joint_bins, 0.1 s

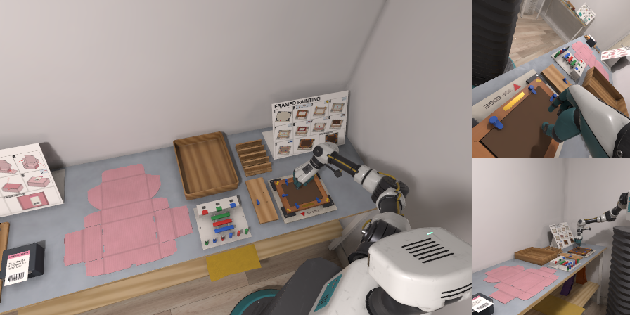R joints -7 61 78 97 -72 -86, 307 -517 80, -3 -5 -100, 41 91 -6, 13, tips 15 27 124, 15 67 126, 7 44 74, -10 41 66, -21 39 60. Torso joints 450. Base. Camera 196 271 1292, 30 -49 -82, -80 -59 6

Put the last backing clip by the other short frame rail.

130 127 125 128 126 126 35 128 128 128 128 128 128 128 128 128 128 128 128 128 128 128 128 131 148 118
